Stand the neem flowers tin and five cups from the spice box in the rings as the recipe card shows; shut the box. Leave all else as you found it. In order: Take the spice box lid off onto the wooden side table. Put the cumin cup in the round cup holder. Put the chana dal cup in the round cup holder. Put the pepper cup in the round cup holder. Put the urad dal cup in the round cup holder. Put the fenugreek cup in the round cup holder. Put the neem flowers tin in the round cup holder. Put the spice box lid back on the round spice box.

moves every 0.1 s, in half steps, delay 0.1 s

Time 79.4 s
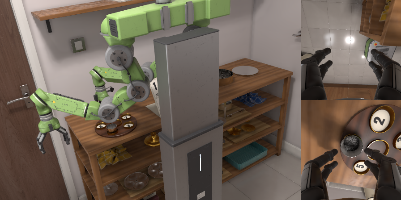C527 R411704630500600500572500431065t518460646i518541647m482544647r482456647e484638604 L366693533500600499585500552100t518558647i518442647m482442646r482558646e441651532

R555446475500506500500
R584478462499506499500
R600494455500506497500
R603498455500506497500
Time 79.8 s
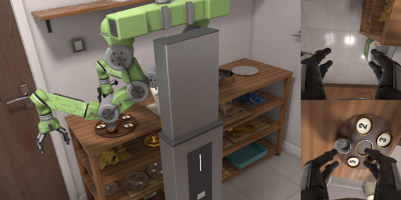C527 R422693625499600500570501428066t518459646i518542647m482541647r482459647e495645601 L366693533500600499585500552100t518558647i518442647m482442646r482558646e441651532

R601502456499508496500
R600504455499508496500
R600502455499506496500
R600502455499506496500
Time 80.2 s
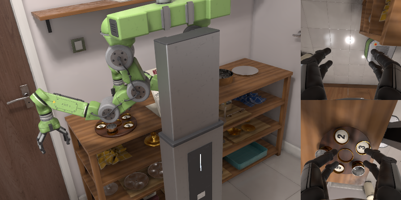C527 R443693616499600501566501424066t518459646i518542647m482541647r482459647e514654593 L366693533500600500585500552100t518558647i518442647m482442646r482558646e441651532

R600502455499506499500
R601502456499506499500
R596502459499508496500
R586502461499508496500
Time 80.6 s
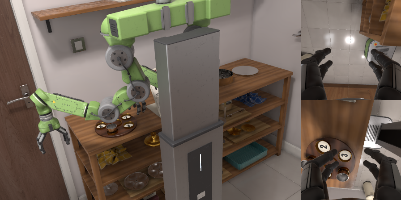C527 R464693606498600500562501422066t518459646i518542647m482541647r482459647e535657586 L366693533500600500585500552100t518558647i518442647m482442646r482558646e440651532

R569502470
R552502478500504497500
R530504487
hold
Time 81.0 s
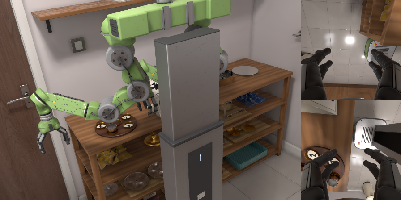C527 R479693600499600500558501419066t518459646i518542647m482541647r482459647e549657582 L366693533500600500585500552100t518558647i518442647m482442646r482558646e440651532

hold
hold
hold
hold
